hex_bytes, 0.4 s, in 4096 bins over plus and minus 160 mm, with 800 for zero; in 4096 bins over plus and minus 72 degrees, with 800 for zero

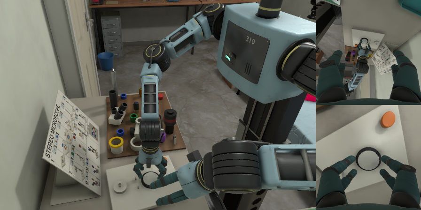R -19 744 582, 0 100 1, 99 0 -11, 57, tips 19 -37 131, 19 36 131, -19 35 131, -19 -36 131. L 63 464 337, -25 84 49, -89 0 -46, 112, tips 19 66 131, 19 -66 131, -19 -66 131, -19 66 131. Base. Camera 811, 1 59 81, 100 -1 0

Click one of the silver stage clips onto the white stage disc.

8038016C87F97F6801AA280089D8008007618008007648008008997FF800800800800800800000800800800800800800800800800800800800800800800
